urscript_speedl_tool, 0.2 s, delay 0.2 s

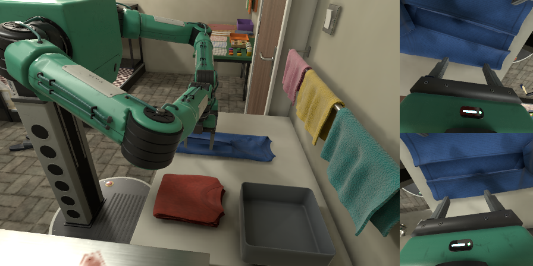R 8 529 723, 0 100 0, 99 0 -11, 85. L 27 529 852, 0 100 0, -99 0 10, 85. Base. Camera 571, 1 55 84, 100 -3 0

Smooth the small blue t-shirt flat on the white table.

speedl(in_tool([-0.001, 0.002, 0.039, 0.00, 0.00, 0.00]), a=5) # right
rq_move(57) # right
speedl(in_tool([0.003, -0.003, 0.041, 0.00, 0.00, 0.00]), a=5) # left
rq_move(57) # left
set_base([0.000, 0.000, 0.00])
